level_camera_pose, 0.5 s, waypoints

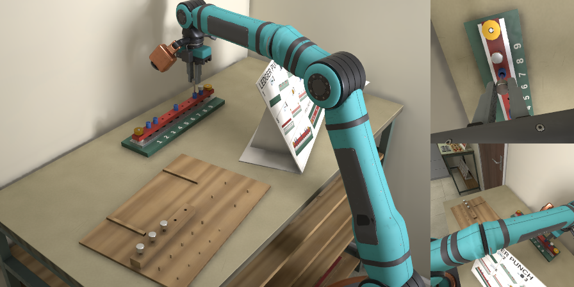R -70 753 1527, 0 100 0, 82 0 -58, 17. Base. Camera 878, 0 55 83, 100 0 0
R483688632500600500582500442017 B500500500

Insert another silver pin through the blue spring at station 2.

R483692632500600500582500442000
